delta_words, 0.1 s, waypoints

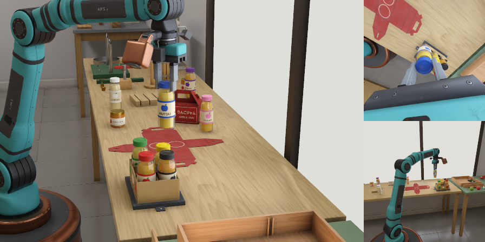R -44 373 1467, 1 100 1, 86 0 -52, 38. Base. Camera 656, 0 31 95, 100 0 0

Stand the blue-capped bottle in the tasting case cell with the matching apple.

R left 18 down 2 near 38 cw 1 close 10 B500500500
